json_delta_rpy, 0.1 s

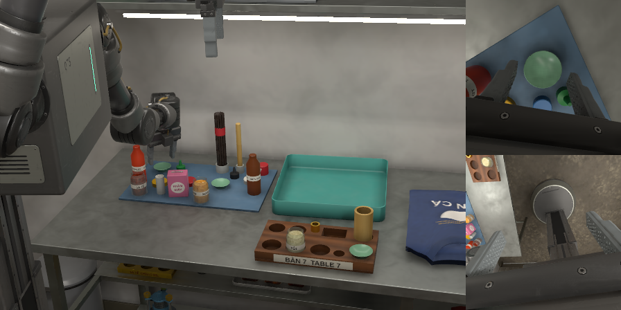R 385 33 657, 0 0 -100, 0 -100 0, 110. L 96 805 56, -16 21 -97, 80 60 0, 68. Base. Camera 531 -1203 1004, -9 90 -42, 100 8 -5

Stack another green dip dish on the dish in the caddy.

{"left": {"position": {"x": -0.6, "y": 0.5, "z": -5.3}}}
